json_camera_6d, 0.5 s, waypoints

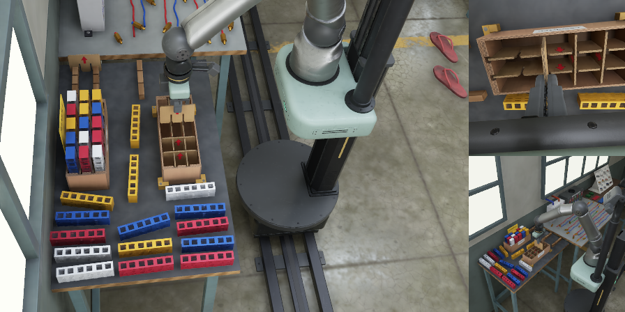R -149 -129 1457, -10 57 81, 15 82 -56, 2. Base. Camera 2093, 9 -57 -81
{"arm": {"position": [-0.149, -0.129, 1.457], "rotation": [0.984, -0.067, 0.163, 0.148, 0.817, -0.558], "gripper": 0.002}, "base": [0.000, 0.000, 0.000]}

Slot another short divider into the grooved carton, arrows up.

{"arm": {"position": [-0.154, -0.099, 1.499], "rotation": [0.984, -0.067, 0.163, 0.149, 0.817, -0.558], "gripper": 0.000}, "base": [0.000, 0.000, 0.000]}
